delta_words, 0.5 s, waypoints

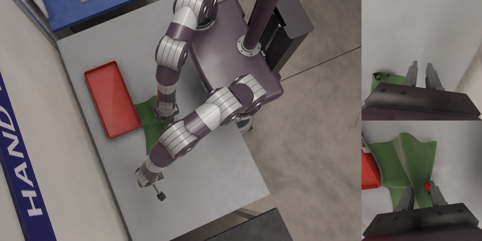R -80 1415 333, -5 100 -3, 92 6 39, 40. L -133 1380 66, 0 100 1, -92 1 -39, 24. Base. Camera 1462, -1 98 22, 100 1 0

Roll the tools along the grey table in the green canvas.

R left 32 up 94 away 44 tipaway 1 cw 1 tipright 2 close 5 L right 0 B500500500
